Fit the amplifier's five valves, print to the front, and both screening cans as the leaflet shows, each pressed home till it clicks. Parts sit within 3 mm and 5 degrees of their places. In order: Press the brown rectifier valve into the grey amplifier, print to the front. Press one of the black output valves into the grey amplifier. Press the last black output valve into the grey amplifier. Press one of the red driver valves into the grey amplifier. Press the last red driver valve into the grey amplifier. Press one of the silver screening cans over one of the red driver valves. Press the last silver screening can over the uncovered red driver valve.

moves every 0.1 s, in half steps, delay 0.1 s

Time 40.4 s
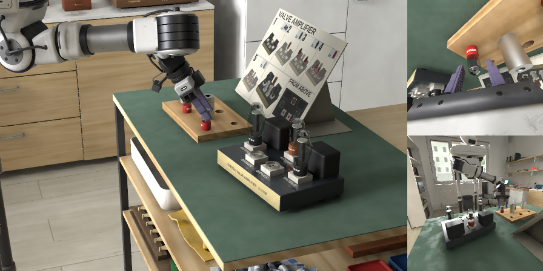C523 R503672682554584497506500600048e485591600

hold
R500502500
R500500500500502500460
R500500500500502500460
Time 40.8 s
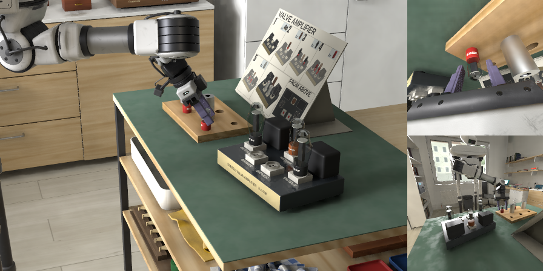C523 R503674682554584497506499600048e485591600

R500500500500500500460
hold
R500500500500500500461
hold
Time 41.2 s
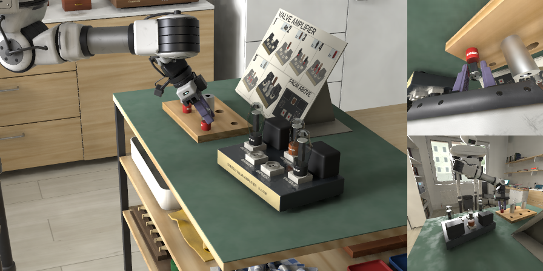C523 R503674682554584497506499600025e485591600

hold
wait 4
R500476500
R500454494500498500500
R493440468500492500500e481462452
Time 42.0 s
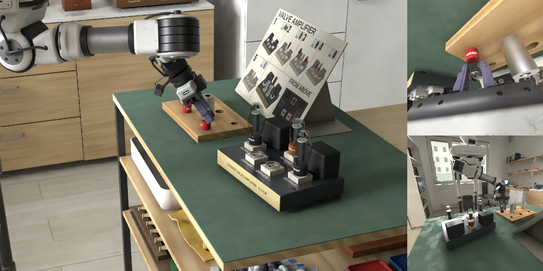C523 R503671682554584497506499600025e485588599

R487440436500484500500e464456413
R489446406500478500500e443452377
R496456388500476500500
R510466382500474500500
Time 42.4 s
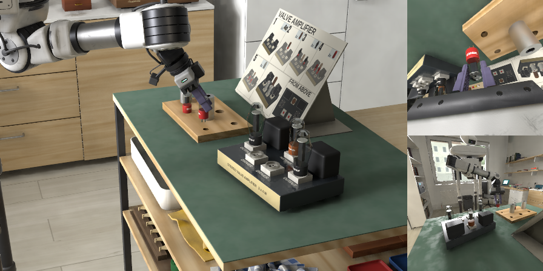C523 R501659667554584504494499600025e474578576

R524472381499474502500
R540476384499474502500e382486379
R554482388500474500500e389518393
R571488397501472498500e406520422
